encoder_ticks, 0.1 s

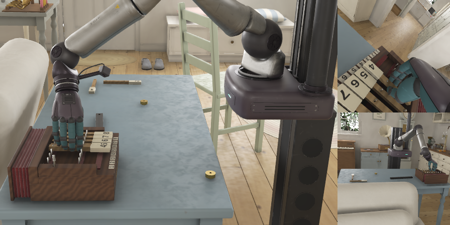R joints -27 59 -26 74 -111 -71 55, 570 235 881, -1 6 -100, -18 98 6, 7, tips 16 35 124, 22 59 126, 4 56 125, -13 53 121, -27 54 110. Torso joints 694. Base. Camera 397 1419 1431, -5 -93 -36, -100 4 2
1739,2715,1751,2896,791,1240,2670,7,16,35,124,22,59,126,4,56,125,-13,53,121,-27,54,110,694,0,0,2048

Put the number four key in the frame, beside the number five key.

1738,2710,1749,2898,789,1238,2671,9,16,33,124,22,61,126,4,58,125,-13,55,121,-27,56,110,694,0,0,2048
